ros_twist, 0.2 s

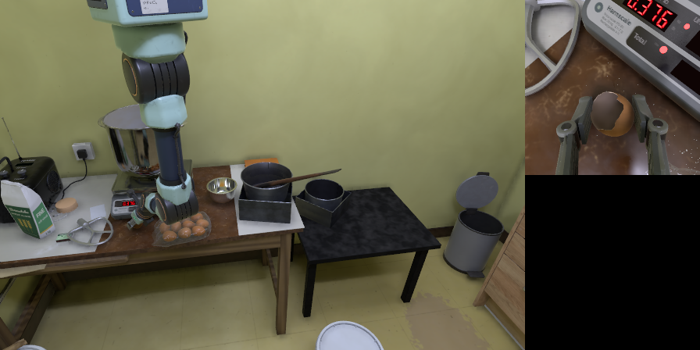R 428 -9 783, 66 11 -74, 17 -99 0, 44. Base. Camera -675 325 1634, 62 -59 -52, -69 -72 0

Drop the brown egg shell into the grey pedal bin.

twist: {linear: {x: -0.047, y: -0.011, z: 0.137}, angular: {x: 0.00, y: 0.00, z: 0.00}}
gripper: {position: 0.037}
cmd_vel: {linear: {x: 0.000, y: 0.000}, angular: {z: 0.00}}
